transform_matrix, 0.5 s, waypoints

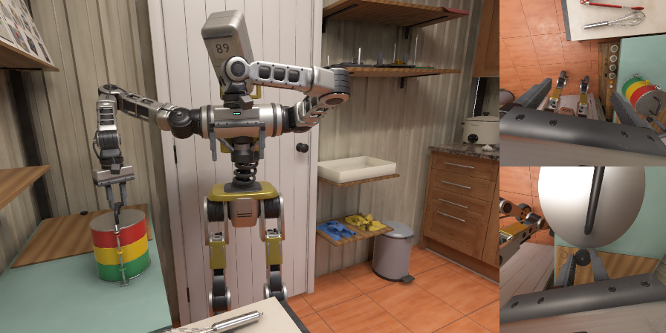R 216 -423 185, 0 0 -100, 64 -77 0, 27. L 403 -31 364, 0 0 -100, 0 -100 0, 110. Base. Camera 1109 -59 503, -97 8 -23, 9 100 -3
right matrix: 0.771 0.637 0.000 0.216 0.637 -0.771 -0.002 -0.423 -0.001 0.001 -1.000 0.185; gripper: 0.027
left matrix: 1.000 0.000 0.000 0.403 0.000 -1.000 0.000 -0.031 0.000 0.000 -1.000 0.364; gripper: 0.110
base: 0.000 0.000 0.000

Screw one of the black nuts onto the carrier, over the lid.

right matrix: 0.935 -0.354 -0.001 0.216 -0.354 -0.935 -0.001 -0.423 0.000 0.001 -1.000 0.185; gripper: 0.024
left matrix: 1.000 0.001 -0.001 0.402 0.001 -1.000 0.000 -0.032 -0.001 0.000 -1.000 0.364
